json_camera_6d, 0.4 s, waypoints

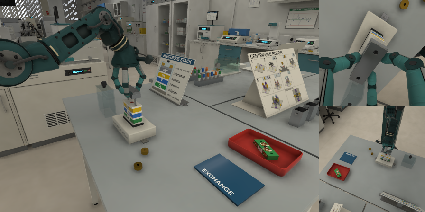R -110 -53 661, 2 90 43, -84 24 -48, 40, tips 0 -32 152, 23 13 151, -23 13 151. Base. Camera 385, 0 -91 -41
{"arm": {"position": [-0.110, -0.053, 0.661], "rotation": [0.537, 0.352, -0.767, -0.844, 0.241, -0.480], "gripper": 0.040, "thumb": [0.000, -0.032, 0.152], "index": [0.023, 0.013, 0.151], "middle": [-0.023, 0.013, 0.151]}, "base": [0.000, 0.000, 0.000]}

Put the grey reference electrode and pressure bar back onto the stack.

{"arm": {"position": [-0.110, -0.044, 0.664], "rotation": [0.537, 0.347, -0.769, -0.843, 0.248, -0.478], "gripper": 0.025, "thumb": [0.000, -0.016, 0.146], "index": [0.020, 0.003, 0.148], "middle": [-0.021, 0.003, 0.149]}, "base": [0.000, 0.000, 0.000]}
